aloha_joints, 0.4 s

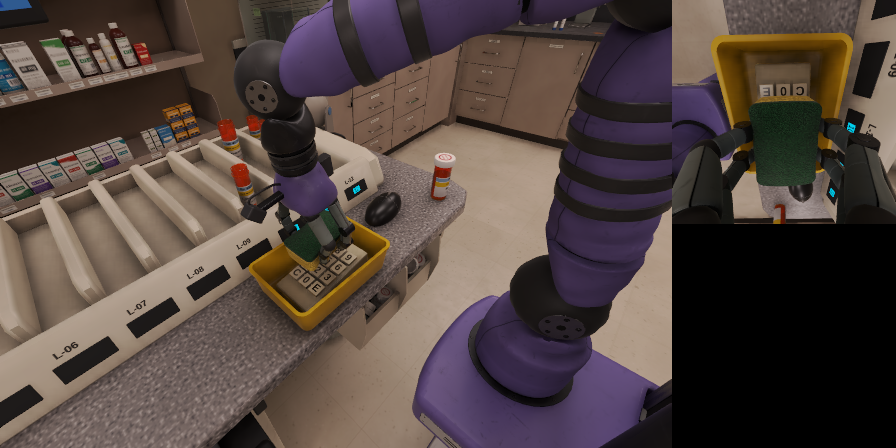R joints -22 1 11 110 -7 73 36, 366 170 1093, 0 -13 -99, 100 1 0, 48, tips 18 -30 147, 18 34 147, -18 34 147, -18 -32 147. Torso joints 507. Camera 73 392 1430, 57 -51 -64, -70 -71 -6
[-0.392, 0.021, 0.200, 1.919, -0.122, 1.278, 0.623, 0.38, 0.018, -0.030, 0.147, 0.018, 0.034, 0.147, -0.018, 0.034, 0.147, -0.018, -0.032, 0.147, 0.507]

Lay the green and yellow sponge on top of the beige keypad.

[-0.394, 0.053, 0.203, 1.996, -0.133, 1.173, 0.647, 0.26, 0.018, -0.026, 0.146, 0.018, 0.029, 0.146, -0.018, 0.029, 0.146, -0.018, -0.029, 0.147, 0.507]
